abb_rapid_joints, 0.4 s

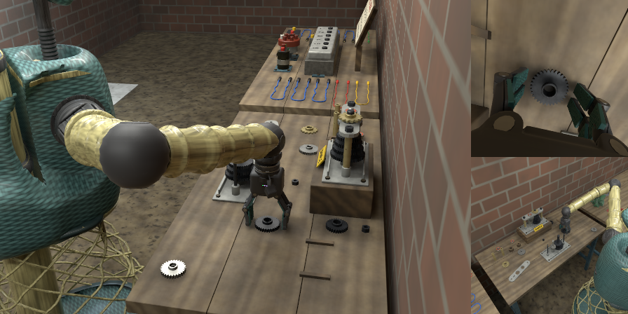R joints 28 111 141 134 -83 -71 -14, 425 -514 19, 0 -1 -100, -72 70 0, 83. Torso joints 501. Base. Camera -232 -1480 784, 45 77 -44, 86 -51 -3
MoveAbsJ [27.9,110.8,140.9,134.2,-83.5,-71.2,-14.4], vmax, fine, tool0;
g_MoveTo 83.3;
Set_torso [500.6];
Set_base [0.0,0.0,0.0];

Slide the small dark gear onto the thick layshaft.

MoveAbsJ [28.1,110.8,140.8,134.1,-83.4,-71.2,-14.5], vmax, fine, tool0;
g_MoveTo 46.3;
Set_base [0.2,0.0,0.0];
